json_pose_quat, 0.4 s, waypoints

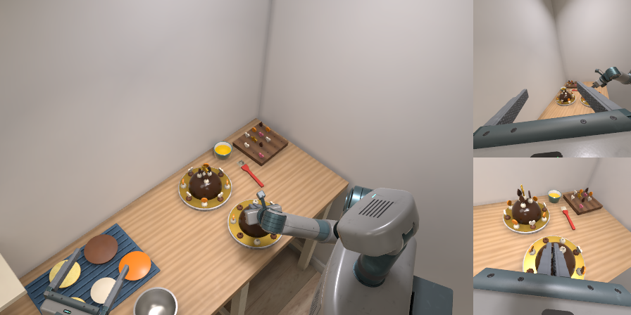R 429 -405 1022, 43 -57 -69, -80 -60 0, 5. L 684 135 1337, 11 -99 -7, -99 -10 -8, 128. Base. Camera 207 482 2342, 21 -63 -75, -93 -37 5
{"right": {"position": [0.429, -0.405, 1.022], "rotation": [0.174, 0.824, -0.410, 0.350], "gripper": 0.005}, "left": {"position": [0.684, 0.135, 1.337], "rotation": [0.435, 0.524, -0.510, 0.525], "gripper": 0.128}, "base": [0.000, 0.000, 0.000]}

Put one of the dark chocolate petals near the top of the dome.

{"right": {"position": [0.429, -0.405, 1.019], "rotation": [0.173, 0.824, -0.409, 0.352], "gripper": 0.006}, "left": {"position": [0.684, 0.134, 1.337]}}
